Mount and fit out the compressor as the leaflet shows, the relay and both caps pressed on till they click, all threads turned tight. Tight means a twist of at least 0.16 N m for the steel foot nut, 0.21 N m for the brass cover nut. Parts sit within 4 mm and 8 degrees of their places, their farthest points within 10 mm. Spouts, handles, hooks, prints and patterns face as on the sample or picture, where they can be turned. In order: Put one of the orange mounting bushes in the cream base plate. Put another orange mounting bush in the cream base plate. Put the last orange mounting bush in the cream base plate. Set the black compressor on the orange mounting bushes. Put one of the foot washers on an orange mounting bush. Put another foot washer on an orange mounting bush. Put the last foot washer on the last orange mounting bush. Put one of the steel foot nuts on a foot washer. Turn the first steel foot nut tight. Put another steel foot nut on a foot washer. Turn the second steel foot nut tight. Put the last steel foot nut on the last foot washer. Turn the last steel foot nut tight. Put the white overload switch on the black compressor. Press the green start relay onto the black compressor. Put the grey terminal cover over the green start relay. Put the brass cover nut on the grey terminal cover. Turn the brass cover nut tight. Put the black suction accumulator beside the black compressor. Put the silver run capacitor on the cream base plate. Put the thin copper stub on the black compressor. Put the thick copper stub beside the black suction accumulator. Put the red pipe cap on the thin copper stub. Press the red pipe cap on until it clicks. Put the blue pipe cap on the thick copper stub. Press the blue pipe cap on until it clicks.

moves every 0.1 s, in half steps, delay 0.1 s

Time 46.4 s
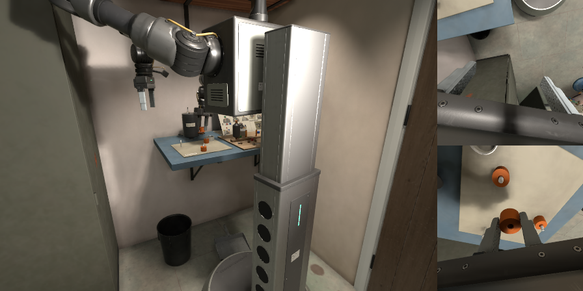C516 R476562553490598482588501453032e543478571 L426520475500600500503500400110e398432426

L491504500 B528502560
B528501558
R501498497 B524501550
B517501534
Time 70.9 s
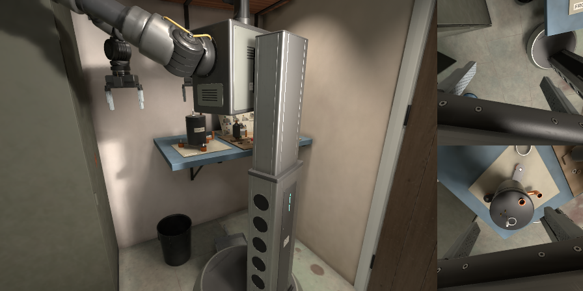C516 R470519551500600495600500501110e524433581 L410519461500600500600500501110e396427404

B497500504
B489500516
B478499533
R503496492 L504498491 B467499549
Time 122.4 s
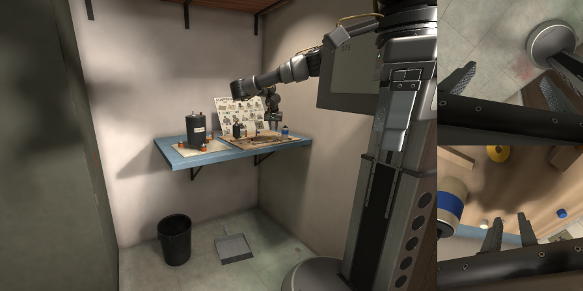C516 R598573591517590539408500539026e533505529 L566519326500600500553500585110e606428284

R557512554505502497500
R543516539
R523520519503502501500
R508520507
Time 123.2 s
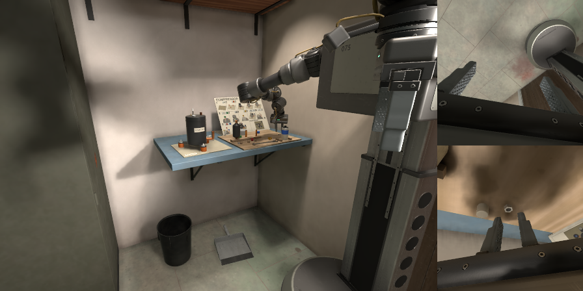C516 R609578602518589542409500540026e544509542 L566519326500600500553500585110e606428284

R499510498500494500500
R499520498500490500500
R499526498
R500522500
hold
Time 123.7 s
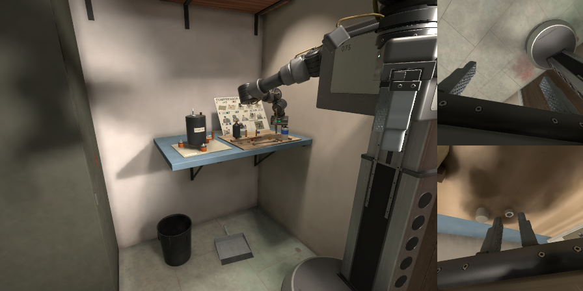C516 R609581601516589542407500536026e544511541 L566519326500600500553500585110e606428284

hold
hold
R499500498500500500494
hold
R500500500
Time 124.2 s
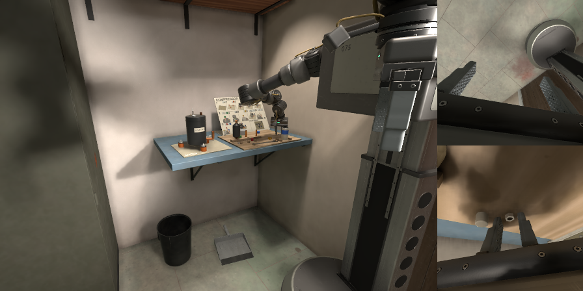C516 R609583601516589542407500536026e544512541 L566519326500600500553500585110e606428284

R502500499500500500494
hold
R500500500500500500495
hold
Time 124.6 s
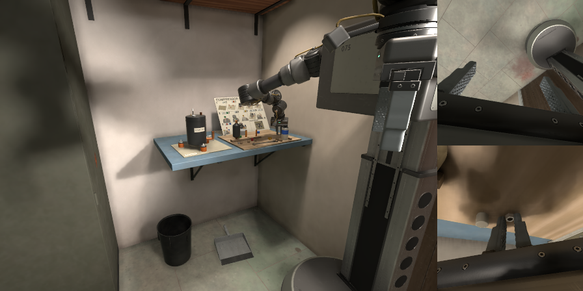C516 R609583601516589542407500536014e544512541 L566519326500600500553500585110e606428284

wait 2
R500500500500500500496
hold
R500500500500500500504
hold
R500498500
R500486500
R498474496500498500500
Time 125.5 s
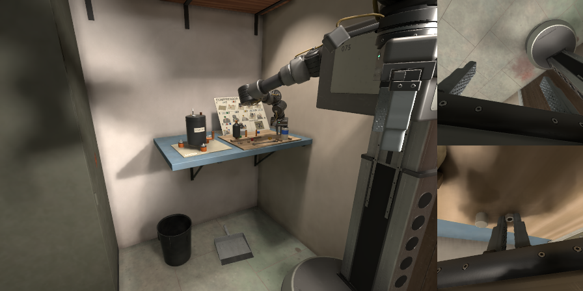C516 R609583601516589542407500536013e544512541 L566519326500600500553500585110e606428284

R489462488500494500500
R476458476500488500500
R454466459500480500500
R434480442500472500500
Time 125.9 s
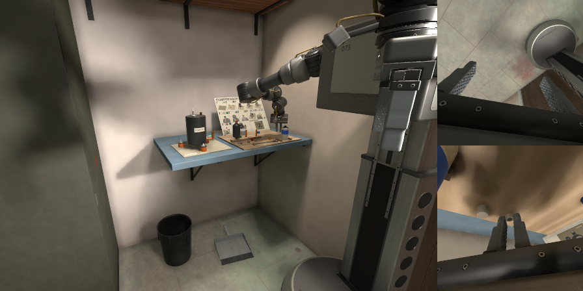C516 R606576599515589543405500532013e542508540 L566519326500600500553500585110e606428284

R416492424500464500500
R407494415500458500500e444454439
R402496411500456500500e445442436
R402496411498456501500
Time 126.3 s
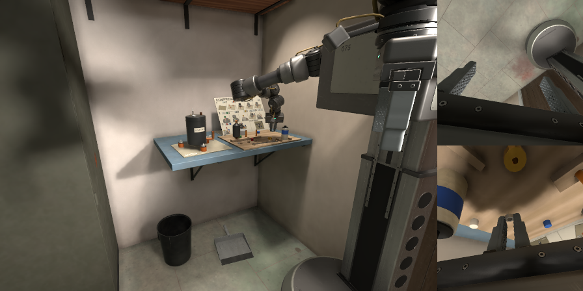C516 R591573585504589546400500509013e532503529 L566519326500600500553500585110e606428284

R401496412498456501500
R397496414500454500500
R395496419500454500500
R392496421500454500500
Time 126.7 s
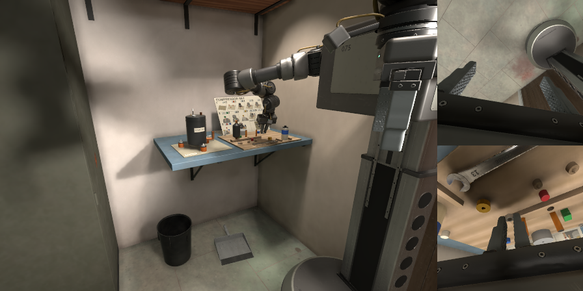C516 R573572569492589545402500482013e522495513 L566519326500600500553500585110e606428284

R389496424500456500500
R386496428500456500500
R384496432498456501500
R382494437500454500500
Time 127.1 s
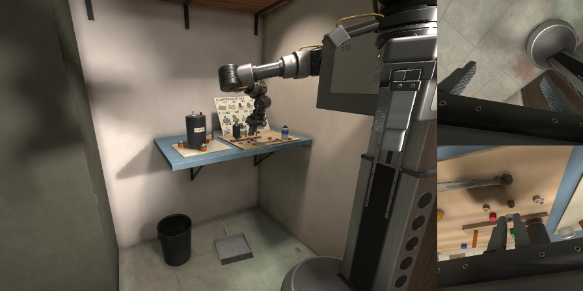C516 R551572553478589540413500451013e517490489 L566519326500600500553500585110e606428284

R378494442500454500500
R378496446500456500500
R377496449498456501500
R375496450499456503500
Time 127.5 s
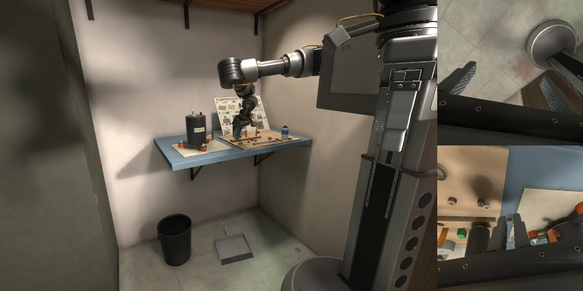C516 R524570539466589530435501424013e517487469 L566519326500600500553500585110e606428284

R375494454501456502500
R380496454500456500500
R389494460500460500500
R405496464500466500500
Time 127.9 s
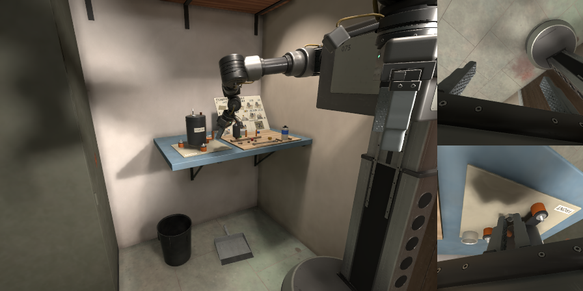C516 R498570529459589518462500408013e518485460 L566519326500600500553500585110e606428284

R425498473501474502500
R447502480499482503500
R469510489499488503500
R487514496e498502505
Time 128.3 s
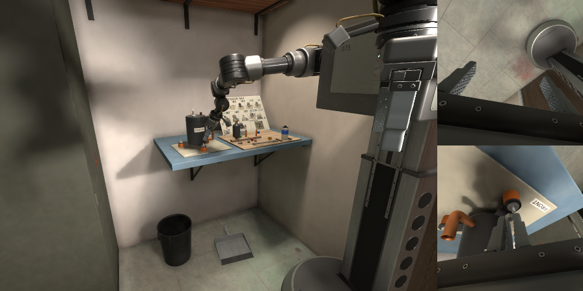C516 R482569523456589509480500402013e518485460 L566519326500600500553500585110e606428284

R497512499500498500500e499502503
hold
hold
hold
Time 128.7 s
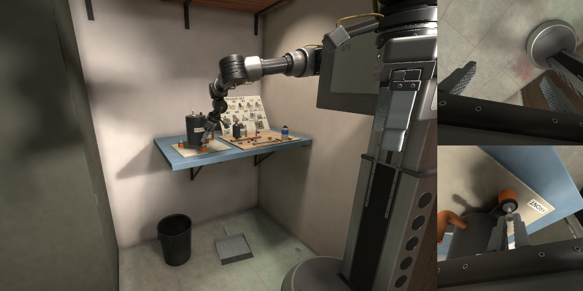C516 R480572522455589508483500401013e518485461 L566519326500600500553500585110e606428284

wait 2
R500504500
R501510497
R501514497
R500514500
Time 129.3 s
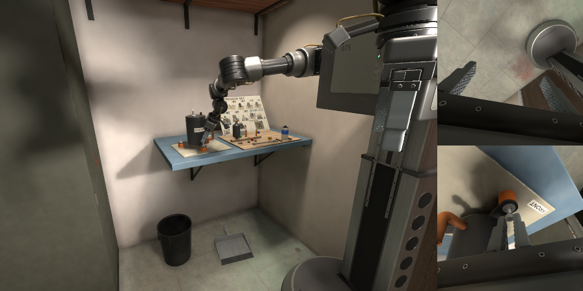C516 R480572522455589508483500401013e518486460 L566519326500600500553500585110e606428284

R500512500
R503512501
R502508499
hold
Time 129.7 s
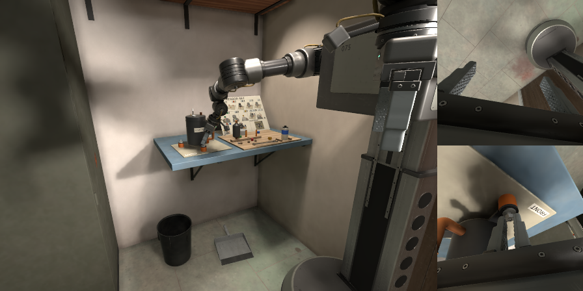C516 R480575522455589508483500401013e519488460 L566519326500600500553500585110e606428284

hold
hold
R500504500499518498490
R500504500499538498500
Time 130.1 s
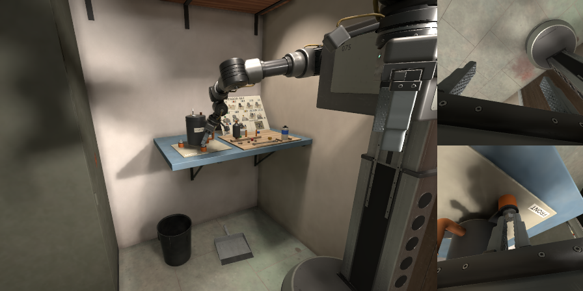C516 R480575522455589508482500402013e519488460 L566519326500600500553500585110e606428284

R501504502500566500500e515490443
R501504502499590498500
R501504502499606498500
R501504502500610500500e509482470
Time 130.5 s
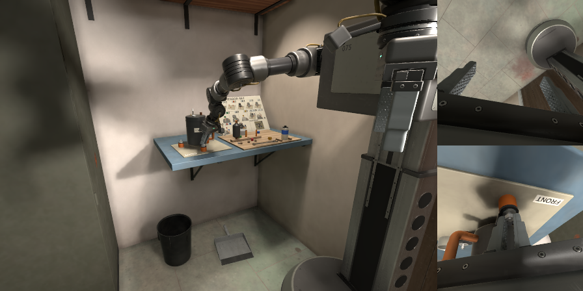C516 R480575522465589529437500423012e521487450 L566519325500600501553500585110e606428284

R501502502500610500500
R501502502498610501500
R503502501498610501500
R503502501501608502500e471468587
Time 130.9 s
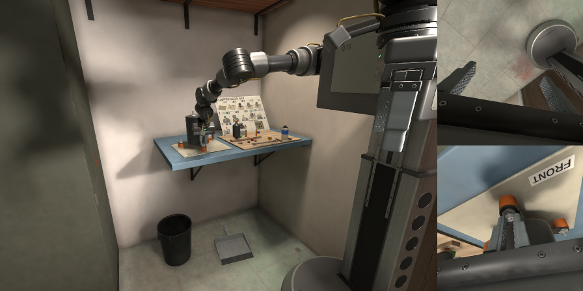C516 R481575523495589545401501488012e522483449 L566519326500600500553500585110e606428284

R503502501501602502500 Le499504498
R503502501499590503510
R501502502499568503509e486504586
R501500502499542503500
